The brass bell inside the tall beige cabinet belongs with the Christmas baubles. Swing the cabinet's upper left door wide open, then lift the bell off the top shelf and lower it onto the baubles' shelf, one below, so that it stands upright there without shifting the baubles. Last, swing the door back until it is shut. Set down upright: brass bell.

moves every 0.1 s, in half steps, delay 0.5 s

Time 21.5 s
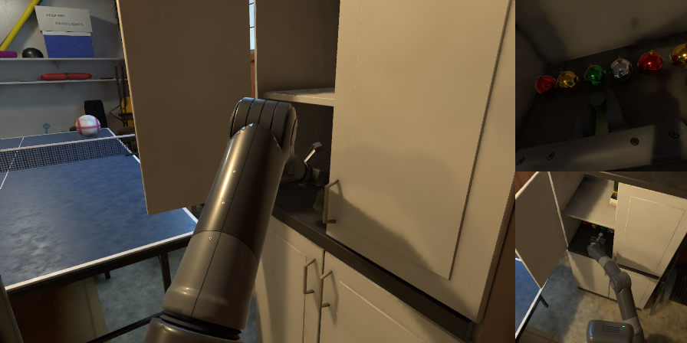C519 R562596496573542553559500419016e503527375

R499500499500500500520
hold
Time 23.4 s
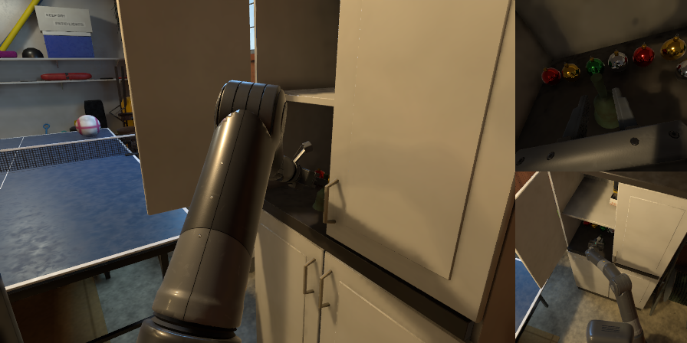C519 R551593488573542554559500419036e497518369

hold
hold
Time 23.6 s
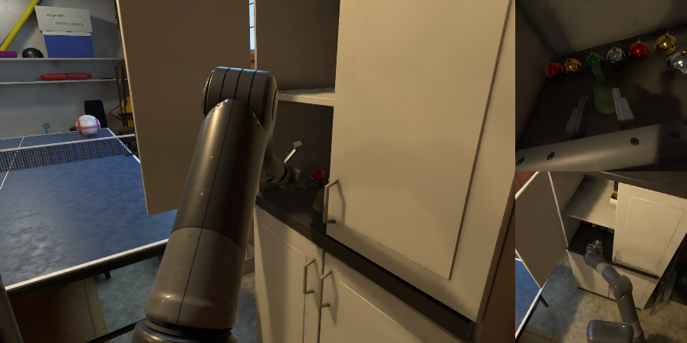C519 R543591482573542554559500419036e494514365

R477498497
R450496490500500497500
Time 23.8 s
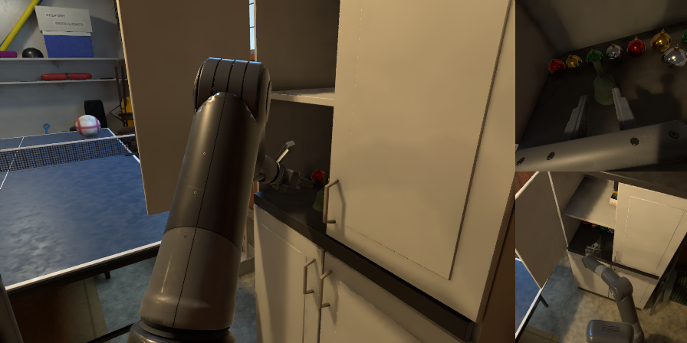C519 R539590479573542554559500419036e492511363

R421494486501500496500
R407494481
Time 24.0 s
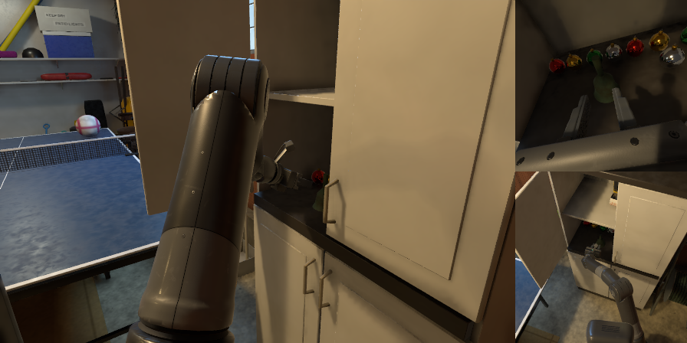C519 R538590479573542553559500419036e491511362

R394494479503502497500
R391494476503502497500
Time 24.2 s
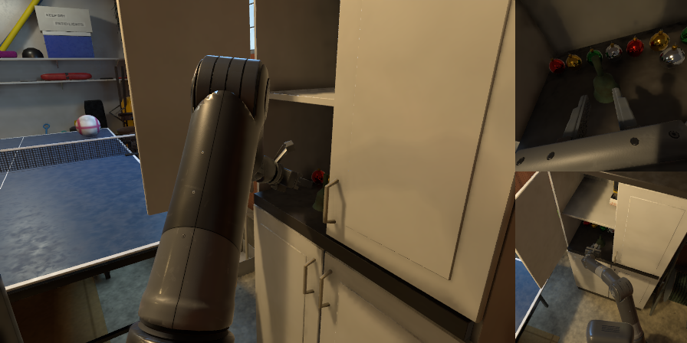C519 R538590479573542553559500419036e491511362

R391496476
R391494476503500497497
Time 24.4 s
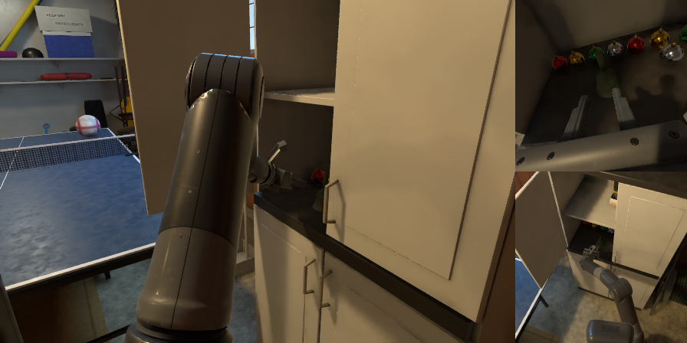C519 R532590477574541553559500419036e490510362

R391494476501502496497
R391494476501502496497
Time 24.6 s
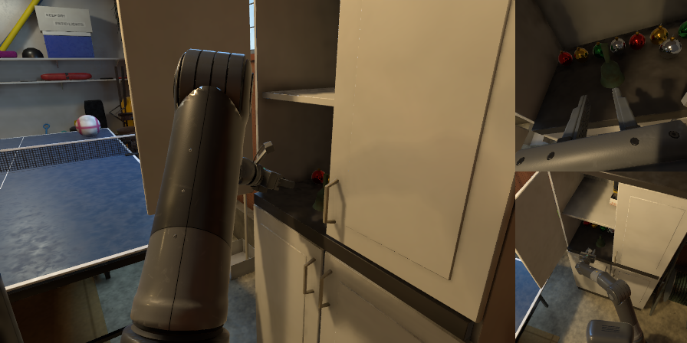C519 R522589476574540554559500419036e486509361

R391496476503502497500
R392496475503502497500
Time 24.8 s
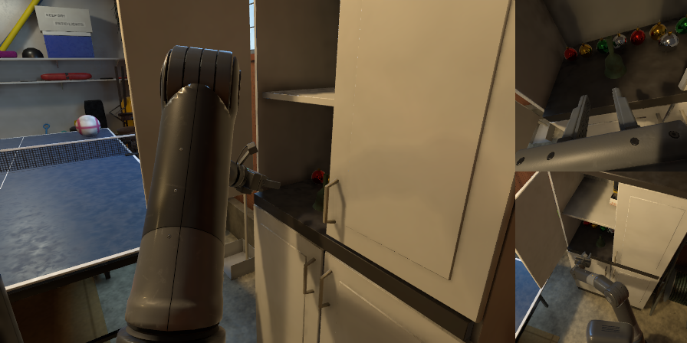C519 R510588473575539554558500419036e481508360

R391496476
R391496476501502496500
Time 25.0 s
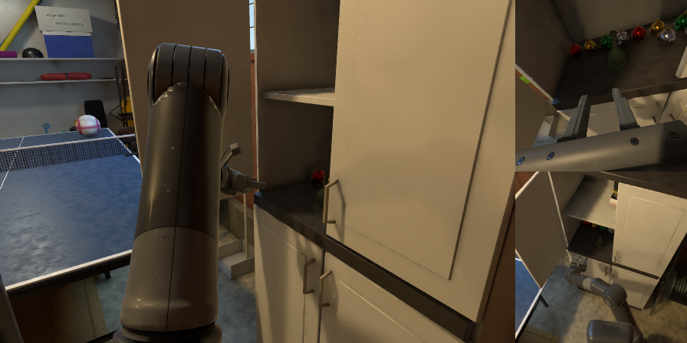C519 R499588471575538554559500419036e477507359

R391496479
R390496481503500497500
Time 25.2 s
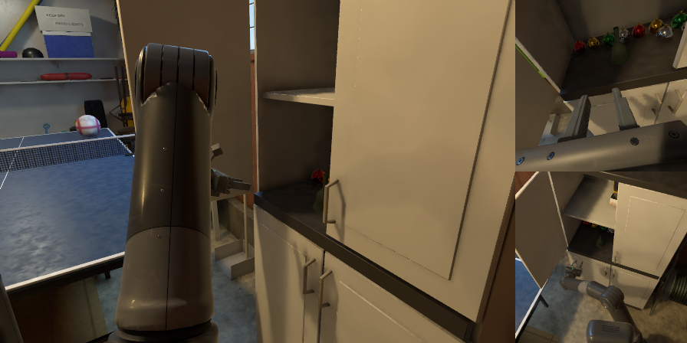C519 R488587468576536554558500418033e473507359

R391496482503502497500
R390496483
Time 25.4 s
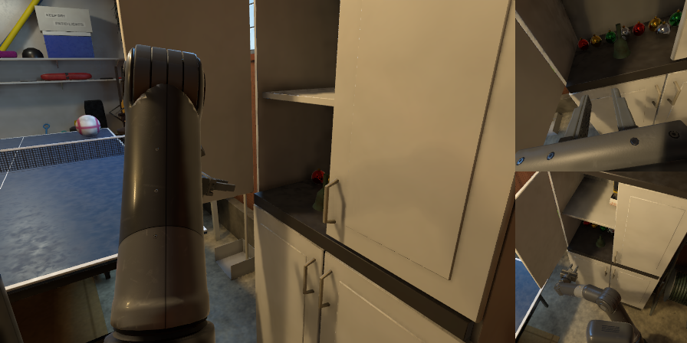C519 R477587466577535554557500418033e468508360

R388498488501502496500
R390496492503502497497e446538523
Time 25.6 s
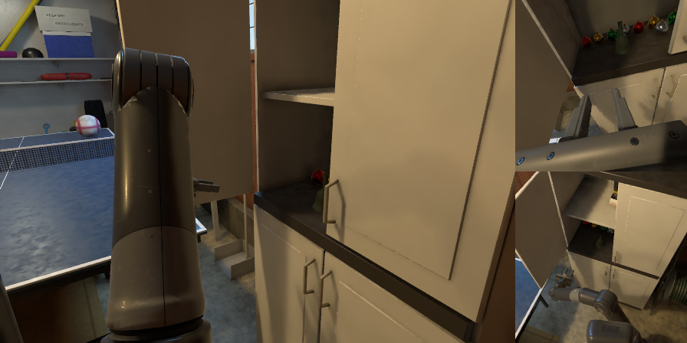C519 R465586463578534553557499418033e464509360

R388498499503502497497
R393496506504502496500
